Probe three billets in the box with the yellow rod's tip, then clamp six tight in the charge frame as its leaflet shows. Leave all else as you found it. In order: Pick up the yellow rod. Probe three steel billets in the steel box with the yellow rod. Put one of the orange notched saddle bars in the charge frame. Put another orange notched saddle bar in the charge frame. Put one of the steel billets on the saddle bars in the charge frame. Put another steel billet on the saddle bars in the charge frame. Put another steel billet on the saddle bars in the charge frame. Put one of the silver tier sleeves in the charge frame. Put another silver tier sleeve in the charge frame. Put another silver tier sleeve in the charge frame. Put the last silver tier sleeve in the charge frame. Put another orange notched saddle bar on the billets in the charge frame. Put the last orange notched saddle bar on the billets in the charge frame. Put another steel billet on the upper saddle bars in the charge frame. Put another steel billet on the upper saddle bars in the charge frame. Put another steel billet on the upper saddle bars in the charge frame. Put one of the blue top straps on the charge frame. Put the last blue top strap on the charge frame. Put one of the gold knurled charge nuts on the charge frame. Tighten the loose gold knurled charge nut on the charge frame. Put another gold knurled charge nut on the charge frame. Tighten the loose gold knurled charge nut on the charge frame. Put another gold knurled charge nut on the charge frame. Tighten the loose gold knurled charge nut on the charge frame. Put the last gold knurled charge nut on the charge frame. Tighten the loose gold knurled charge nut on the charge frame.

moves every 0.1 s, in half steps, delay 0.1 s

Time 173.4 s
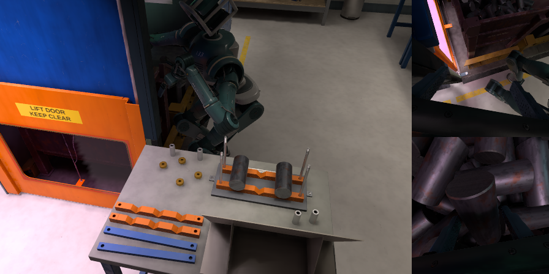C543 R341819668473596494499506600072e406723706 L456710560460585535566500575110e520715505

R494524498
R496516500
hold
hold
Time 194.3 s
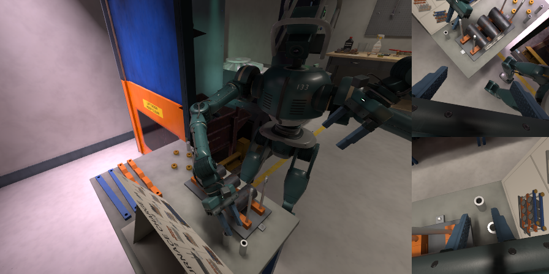C531 R521639338543576452425500434038e492585439 L589572368448585511521500598110e672577352

R527538468
R532546465
R526546471
R519536478
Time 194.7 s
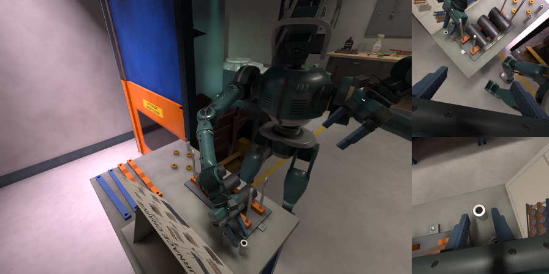C531 R527648331543576452425500434038e502590432 L590572368448585511520500598110e672577352

R513524484501500502462
R506512491
hold
hold
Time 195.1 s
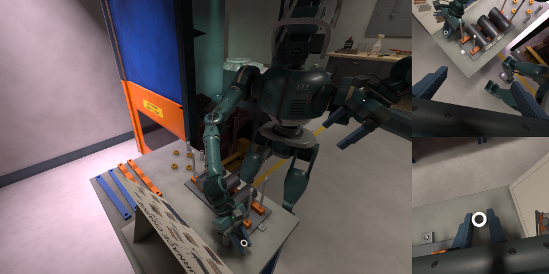C531 R529651329543577452425500434023e508592429 L590572368448585511521500598110e672577352

R500500500
hold
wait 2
R500480500 L498506497500504500500
R500456500 L495512492500508500500
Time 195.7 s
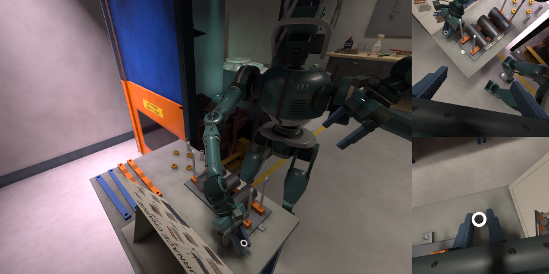C531 R529651329542577452425500434022e507591429 L589572368448585511521500598110e672577352

R499426498e469458508 L492516488501510502500
R499406498499500498500e467446507 L494518487501510502500
R499386498e468436506 L494518487501510502500
R500380500e476436504 L494518487500510500500
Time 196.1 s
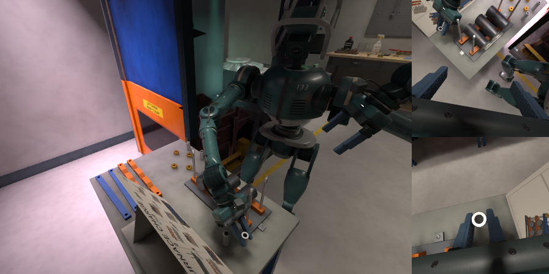C531 R529635329542577452425500434022e500580430 L588575366448584516528499596110e673579353

R501376502500502500500e478434510 L493518486498512501500
R503378508500506500500e477434513 L493520486498512501500
R509386528500520500500e459424536 L494518487501510502500
R513402549500534500500e450412552 L494518487501510502500
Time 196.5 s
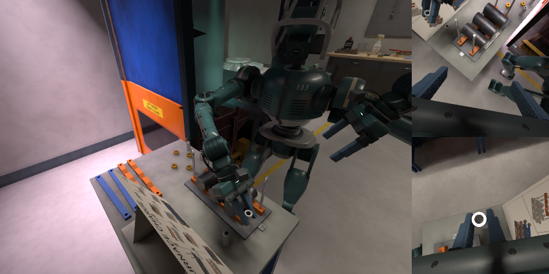C531 R529609331540577450422500437022e494565434 L587579363449584520536500593110e673582353

R518436567499544498500e453402564 L492518488500510500500
R521468577501550497500 L492518488500510500500
R522492574501546497500 L494516487500510500500
R519502562502538499500 L495516489501510502500
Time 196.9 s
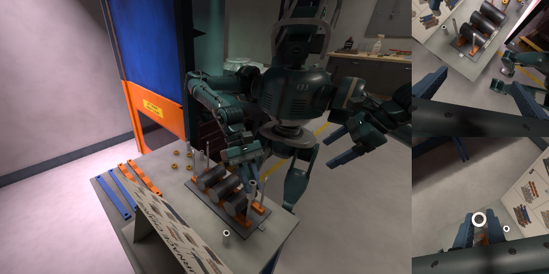C531 R532598345521576439406499466022e487546447 L585583360450583524543500590110e671584353

R512504537502524499500 L495516489501510502500
R505502516 L495514489500508500500
L496512491500506500500
L496508493498506501500
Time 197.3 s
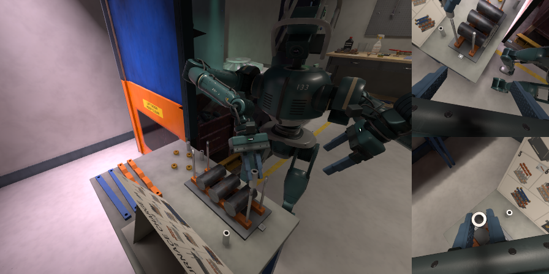C531 R534598352512577437402500480022e487542449 L584586358452583528549499587110e670586353

L497506495
hold
hold
hold
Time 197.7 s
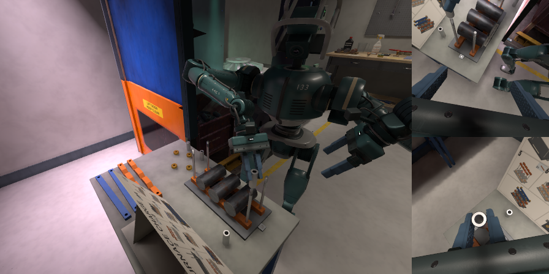C531 R534598352513577437402500480022e487542448 L584588357452583528551500586110e670587353

R500508500
R499516498502500499500e504500495
R500516500e504500495
R500512500
R500514500
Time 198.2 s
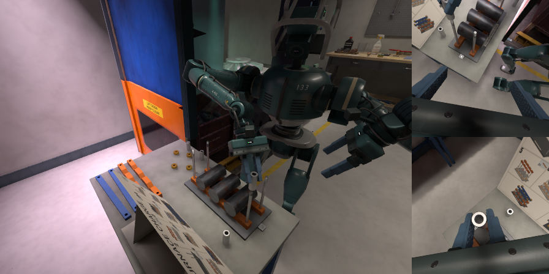C531 R534601352513577438402500480022e487543448 L584588357452583528551500586110e670587353

R500516500
R500512500
hold
hold
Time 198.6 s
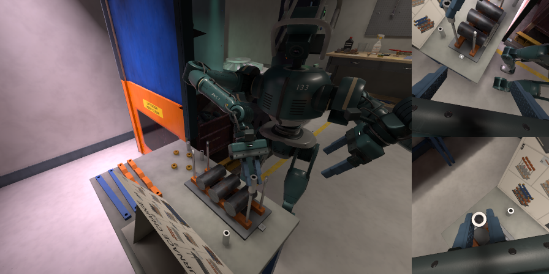C531 R534604352513577438402500480022e487544447 L584588357452583528551500586110e670587353

hold
R500534500
R499568503
R499588503
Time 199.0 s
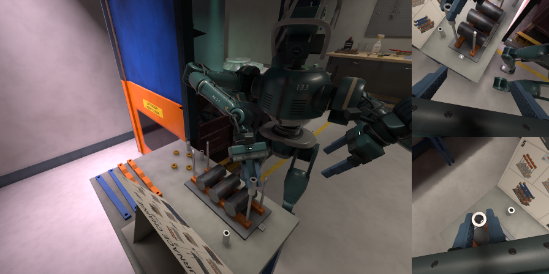C531 R534611352513577438402500480022e486548446 L584588357452583528551500586110e670587353

R501586502e502542482
R501588502
R501586502
R501584502
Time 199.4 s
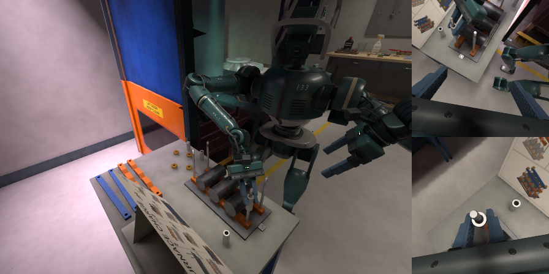C531 R534630352513577437402500480022e487558443 L584588357452583528551500586110e670587353

R501578502
R501560502e505540490
R501540502501500502514
R501518502
